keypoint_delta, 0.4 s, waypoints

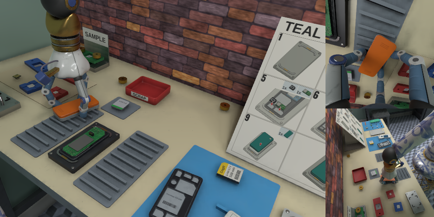R -195 388 562, 0 100 -1, -68 1 73, 60, tips 0 -44 147, 29 20 146, -29 20 145. Base. Camera 407, 4 57 82, 100 -7 0

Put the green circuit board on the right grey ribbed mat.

R500500500510500489490500510t500498500i511503501m490503501 B500500500
